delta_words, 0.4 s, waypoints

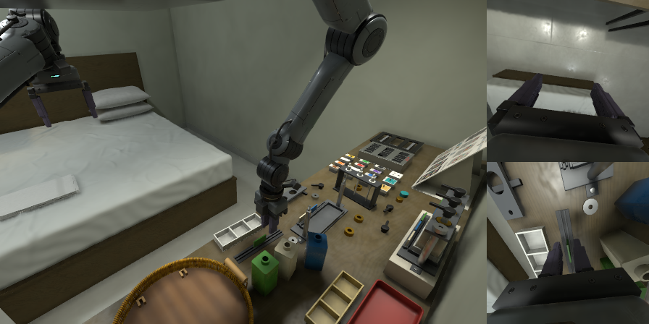R 76 552 533, 0 100 0, 61 0 -79, 24. L -462 206 595, 0 100 0, -77 0 -64, 94. Base. Camera 1423, -1 51 86, 100 1 0

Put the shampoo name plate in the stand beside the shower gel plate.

R left 29 down 12 near 18 cw 1 L right 0 B500500500
